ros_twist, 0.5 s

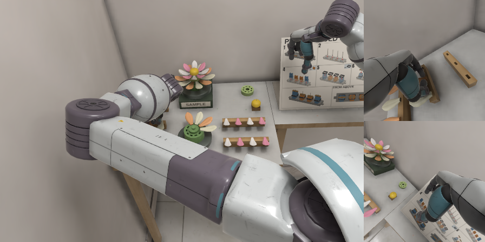R 681 -164 248, 0 0 -100, 100 0 0, 46, tips 22 12 153, 22 103 155, 8 54 93. L 775 424 35, 5 -2 -100, -31 -95 1, 1, tips 24 -42 133, 27 -72 135, 9 -54 87. Base. Camera -100 410 928, 68 -10 -72, -25 -96 -11

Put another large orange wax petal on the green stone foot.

right_twist: {linear: {x: 0.000, y: 0.000, z: 0.000}, angular: {x: 0.00, y: 0.00, z: 0.00}}
right_gripper: {position: 0.046}
right_thumb: {thumb_x: 0.000, thumb_y: 0.000, thumb_z: 0.000}
right_index: {index_x: 0.000, index_y: 0.000, index_z: 0.000}
right_middle: {middle_x: 0.000, middle_y: 0.000, middle_z: 0.000}
left_twist: {linear: {x: -0.041, y: -0.051, z: 0.066}, angular: {x: -0.05, y: -0.01, z: 0.27}}
left_gripper: {position: 0.000}
left_thumb: {thumb_x: 0.000, thumb_y: 0.000, thumb_z: 0.000}
left_index: {index_x: 0.000, index_y: 0.000, index_z: 0.000}
left_middle: {middle_x: 0.000, middle_y: 0.000, middle_z: -0.010}
cmd_vel: {linear: {x: 0.000, y: 0.000}, angular: {z: 0.000}}
